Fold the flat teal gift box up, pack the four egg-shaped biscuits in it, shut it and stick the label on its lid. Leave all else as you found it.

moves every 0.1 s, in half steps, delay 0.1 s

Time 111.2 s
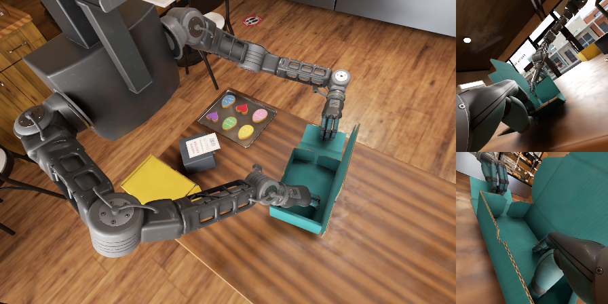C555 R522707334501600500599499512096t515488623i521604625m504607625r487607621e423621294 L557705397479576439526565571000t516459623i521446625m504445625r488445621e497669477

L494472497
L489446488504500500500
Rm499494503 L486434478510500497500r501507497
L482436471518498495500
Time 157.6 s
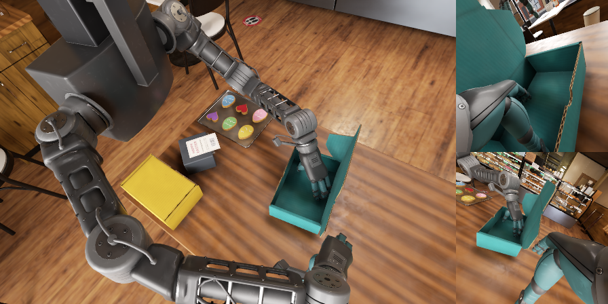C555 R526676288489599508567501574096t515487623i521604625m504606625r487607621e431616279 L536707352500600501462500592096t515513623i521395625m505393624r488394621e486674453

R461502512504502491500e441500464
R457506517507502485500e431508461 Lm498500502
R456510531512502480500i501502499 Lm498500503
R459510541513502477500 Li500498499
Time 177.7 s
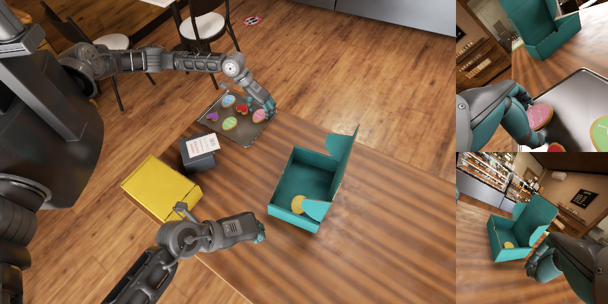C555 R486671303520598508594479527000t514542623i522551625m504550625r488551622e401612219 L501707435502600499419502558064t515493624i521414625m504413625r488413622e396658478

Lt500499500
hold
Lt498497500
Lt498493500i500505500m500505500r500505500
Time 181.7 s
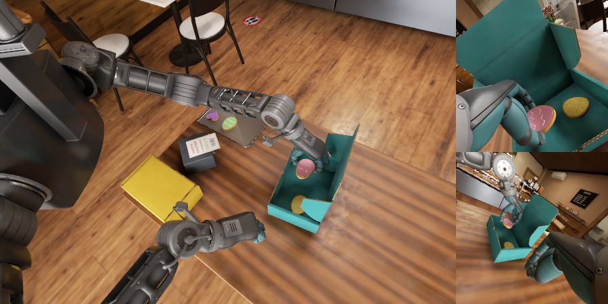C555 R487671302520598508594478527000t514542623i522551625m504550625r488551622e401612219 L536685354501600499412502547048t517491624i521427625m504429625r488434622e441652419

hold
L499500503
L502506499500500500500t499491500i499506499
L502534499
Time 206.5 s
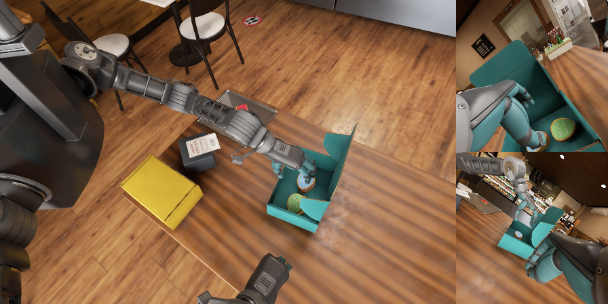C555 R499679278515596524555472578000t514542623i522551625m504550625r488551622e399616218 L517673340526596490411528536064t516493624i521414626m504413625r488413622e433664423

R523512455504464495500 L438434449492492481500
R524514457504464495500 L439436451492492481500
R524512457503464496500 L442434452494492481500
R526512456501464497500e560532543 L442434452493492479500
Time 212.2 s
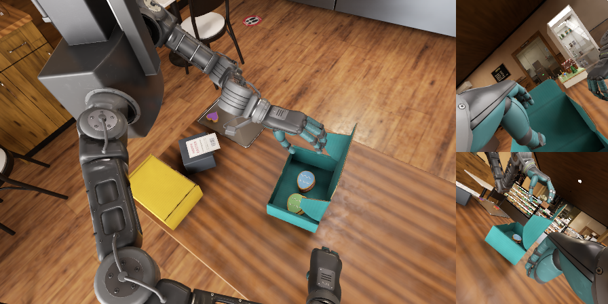C555 R526684285512594532531466589000t514542623i522551625m504550625r488551622e434624269 L526647345548584475425554539064t516493624i521414626m504414625r488413622e473662448

hold
hold
R535508510 L499500498e506494503
R572516522 Le510490506
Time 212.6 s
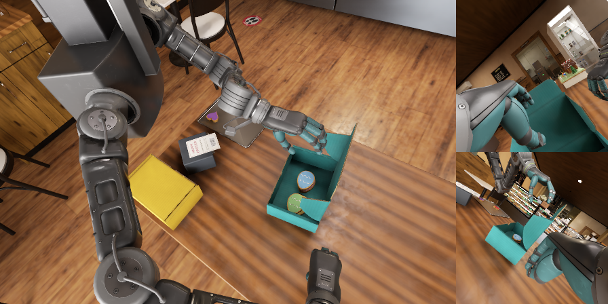C555 R528684285512594532531466589000t514542623i522551625m504550625r488551622e436624270 L525647345548584475425554539064t516493624i521414626m504414625r488413622e473661448

R588522541 L504498498
R582524551
R568526558
R559526566500502500500
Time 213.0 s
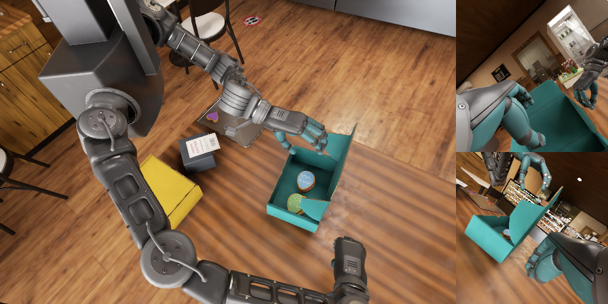C555 R545689295511594532531466589000t514542623i522551625m504550625r488551622e453630280 L526647345548584475425554539064t516493624i521414626m504414625r488413622e474660448

R548526576
R538526582
R522526586
R510526588500500500500
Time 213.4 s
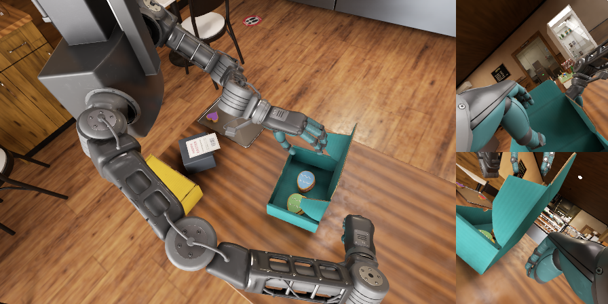C555 R553695312512594532531466589000t514542623i522551625m504550625r488551622e459634286 L526646345548584475425554539064t516493624i521414626m504414625r488413622e474660448

R494524590
R484520584
R485512552
R492504518
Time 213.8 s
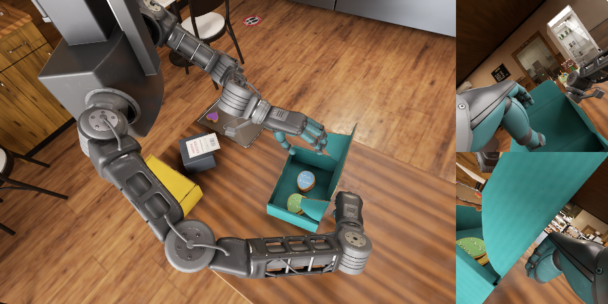C555 R551699328511594532531466589000t514542623i522551625m504550625r488551622e456637285 L526647345548584475425554539064t516493624i521414626m504414625r488413622e474660448

L500500500
hold
hold
R500500500
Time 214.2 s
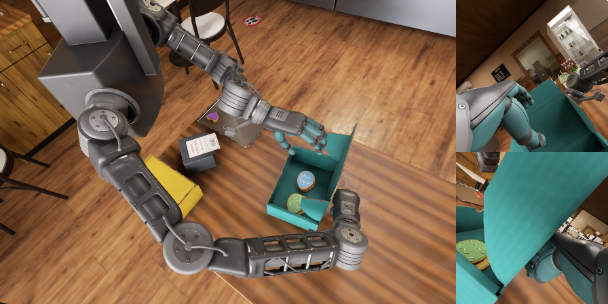C555 R551699328512594532531466588000t514542623i522551625m504550625r488551622e456637285 L526647345548584475425554539064t516493624i521414626m504414625r488413622e474660448

R502500504 L501500502 B500500499
R505500509500498500500 L504500507500498500500 B500500496
R510500518500496500500 L507500517500496500500 B500500492
R514500526500494500500 L510500522500496500500 B500500488
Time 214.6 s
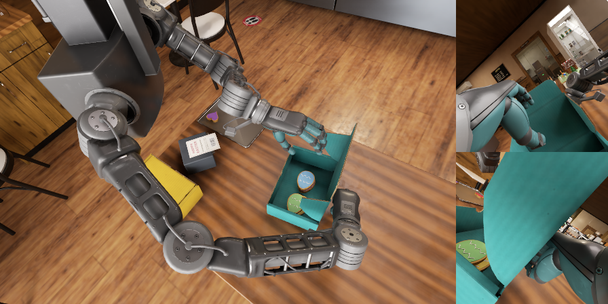C555 R551699328512594532531466589000t514542623i522551625m504550625r488551622e456637286 L526647345548584475425554538064t516493624i521414626m504414625r488413622e474661448

R516500534500494500500 L513500527500494500500 B500500485
R519500540500492500500 L516498533500492500500 B500500482
R521500543500492500500e535496531 L517498536500492500500 B500500479
R525498546500492500500 L518500538500492500500 B500500478
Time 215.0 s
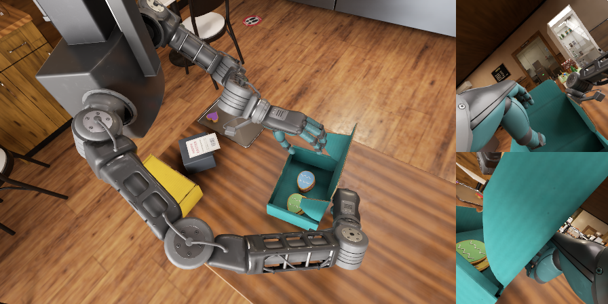C555 R551699329511594533531465589000t514542623i522551625m504550625r488551622e456638288 L526646345548584475425554539064t516493624i521414626m504414625r488413622e477662448

R524498544500492500500 L518500538500492500500 B500500478
R522500545500492500500 L517500536500490500500 B500500479
R520502541500492500500 L516500533500492500500e507502521 B500500481
R517500536500494500500 L513500527500494500500 B500500483
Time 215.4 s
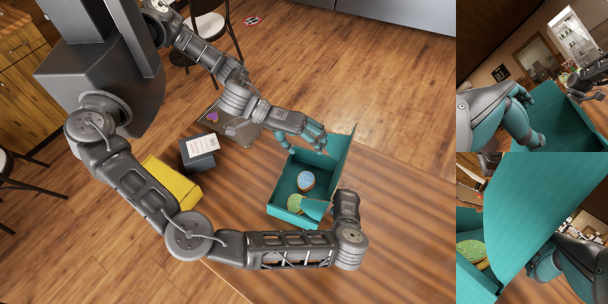C555 R551699328511594533531465588000t514542623i522551625m504550625r488551622e456638292 L526646345548584475425554539064t516493624i521414626m504414625r488413622e480663447

R516500530500494500500 L512500526500494500500 B500500486
R512500521 L507500517 B500500489
R507500512500498500500 L503502510500498500500 B500500494
L503500505
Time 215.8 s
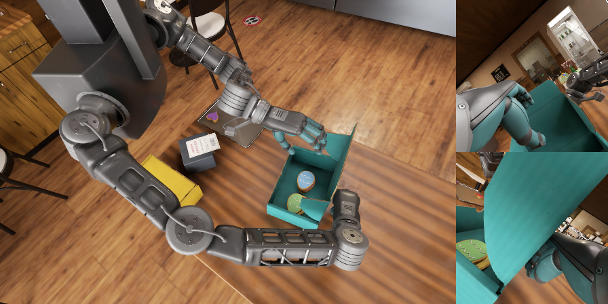C555 R551699328511594533532465588000t514542623i522551625m504550625r488551622e456639294 L525647345548584475426554539064t516493624i521414626m504414625r488413622e482664447

L501500502
hold
hold
hold
R500500500 L500500500t508495501i500494499m500498500
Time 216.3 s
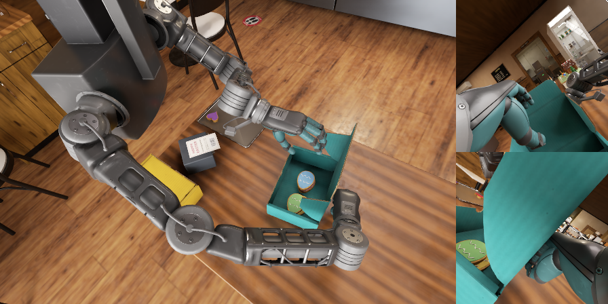C555 R551699328511594533531465588000t514542623i522551625m504550625r488551622e456639295 L526647345548584475425554539064t516493624i521414626m504414625r488413622e482664447

Lt534477498i501481497m500486501r499493500
Lt552453484i503463488m500462497r498478498
Lt545434465i505455477m501444483r496457488
Lt510428455i504466477m501456481r496455479
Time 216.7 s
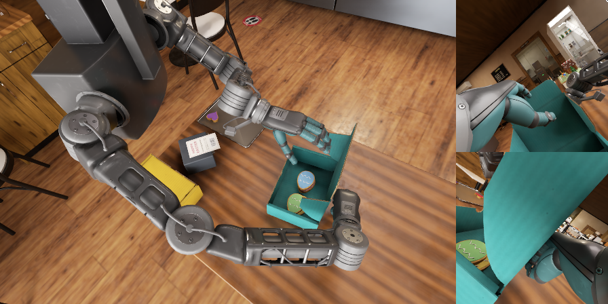C555 R551699328511594533531465588000t514542623i522551625m504550625r488551622e456639295 L526647345548584475425554539058t570449610i524376614m504375622r486389619e482664447

Lt488448464m501473482r497467478
Li501492492m500489490
Lt489492496m500494494
Lt494497500m500498497
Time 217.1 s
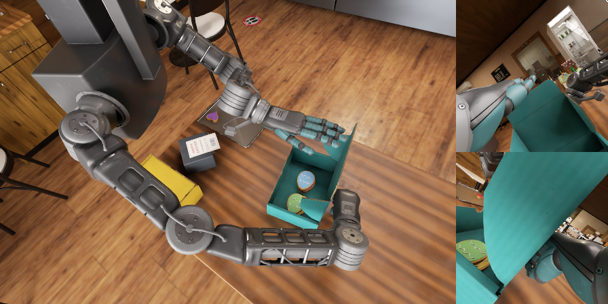C555 R551699328511594533531465588000t514542623i522551625m504550625r488551622e456639295 L526647345548584475425554539031t558398575i526357597m504348603r483356598e482664447

R496500502 L520510491
R491500505 L548524479
R489498506 L546534479t500500499
R489498506 L519536492t501500499
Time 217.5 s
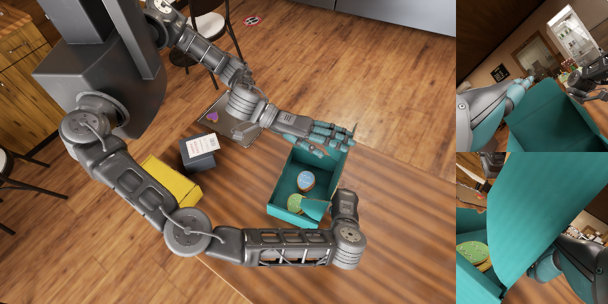C555 R550699329511594533532466588000t514542623i522551625m504550625r488551622e454639293 L532651342548584475425554539030t555396575i526357597m504347602r483356598e482663446

R487500509 L489530506t500500499
R486500508 L471520514
R491500505 L464510517
R496500502 L464508517e493512517
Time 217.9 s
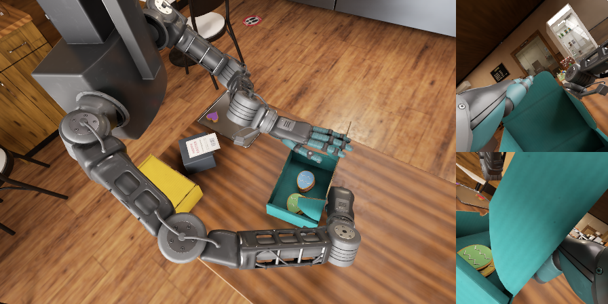C555 R548699330511594533531465588000t514542623i522551625m504550625r488551622e452639290 L528655344548584474426554539030t555396574i526356596m504347602r483355597e479667449

L465516519500500496500
L463526520497500490500
L462534518492500486500r500501501
L467538516491498484500
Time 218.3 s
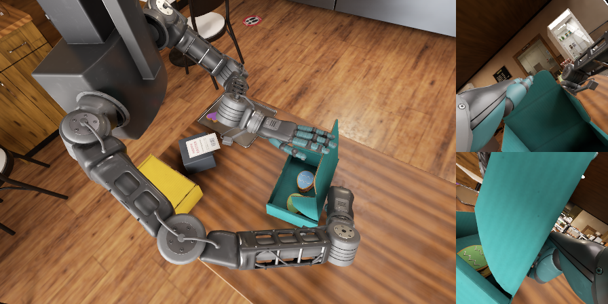C555 R548699330511594533531465588000t514542623i522551625m504550625r488551622e452639290 L521659348554579472430561537031t555396574i526354594m504347602r483354595e476671456

L474546514491498484500i501503504m500500501r499501502
L477554512493500483500
L484564509494500485500r499503504e478520535
L491570505493500488500i500507508m500504505e481516528
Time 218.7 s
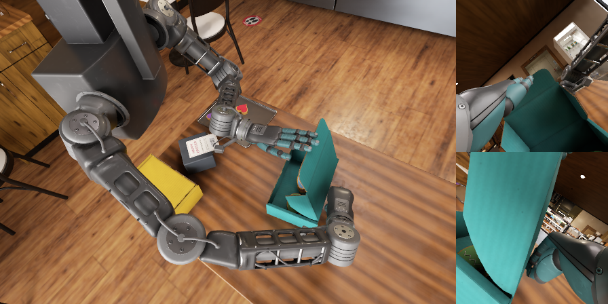C555 R548699331511594533531465588000t514542623i522551625m504550625r488551622e452639290 L516666350565568466440574531035t555396574i527351590m504342597r482350591e471676463

L498574501495500491500i500509510m500506507r500506507
L503578501499500494500i501509511r500506508
L504564498499500494500m500505505r500507508
L505550497496500493500i501506507r500506507
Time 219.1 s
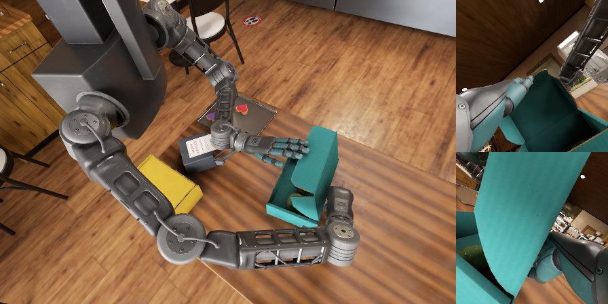C555 R548699331511594533532465588000t514542623i522551625m504550625r488551622e452639290 L515678351572559463447581527029t555396574i527356596m504348604r482355597e467680467

L507542496496500493500i501506506m500499500
L507538496497500495500m500498498
L504498498504500507500e506496499
L496444502512500523500i500502502r501502502e519488492
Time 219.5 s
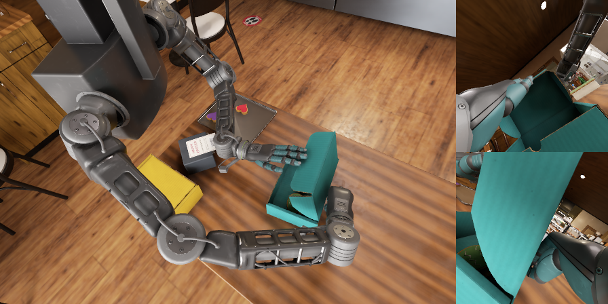C555 R548699331511594533531465588000t514542623i522551625m504550625r488551622e452639290 L516683350573557462450582526027t555396574i527360600m504349605r482358601e466680467

L498414501515500528500i500501501m500501500e525482484
L505418497512500523500i500499500m500497496e527480474
L511424492511500519500m500496495r500498497e529478466
L516426491510500518500i500497497m500495494r500496496e529474461
